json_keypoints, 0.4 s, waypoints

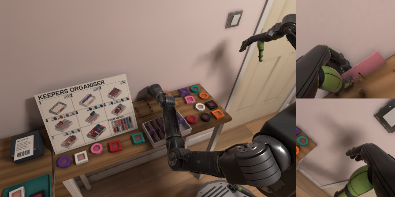R 450 -333 1077, 0 0 -100, 100 0 0, 96, tips 15 -12 123, 21 106 124, 4 106 125, -13 107 122, -28 104 102. L 697 111 823, 51 -9 -86, -84 17 -51, 8, tips 15 -35 125, 24 -59 125, 7 -58 125, -10 -40 66, -21 -39 59. Base. Camera -24 613 1621, 61 -39 -69, -54 -84 -1
{"right": {"points": [450.6, -333.4, 1197.2, 392.4, -333.2, 1077.3, 508.4, -333.3, 1077.1], "thumb": [14.9, -11.9, 123.1], "index": [21.1, 105.6, 124.2], "middle": [3.9, 106.2, 125.3], "ring": [-12.6, 106.7, 121.6], "little": [-28.2, 104.3, 102.2]}, "left": {"points": [636.2, 121.3, 925.4, 685.2, 113.1, 815.3, 708.9, 108.4, 829.8], "thumb": [15.5, -35.4, 124.5], "index": [24.0, -58.8, 125.3], "middle": [6.6, -58.3, 125.3], "ring": [-9.9, -40.5, 66.0], "little": [-21.0, -38.7, 59.2]}, "base": [0.0, 0.0, 0.000]}

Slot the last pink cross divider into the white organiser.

{"right": {"points": [450.5, -333.4, 1197.2, 392.4, -333.3, 1077.2, 508.4, -333.4, 1077.1]}, "left": {"points": [636.3, 121.1, 925.4, 688.7, 112.2, 817.4, 705.5, 108.8, 827.7], "thumb": [15.5, -40.4, 124.5], "index": [24.0, -53.8, 125.2], "middle": [6.6, -53.3, 125.3], "ring": [-10.1, -40.5, 65.7], "little": [-20.7, -38.8, 59.2]}, "base": [0.0, -0.1, 0.000]}
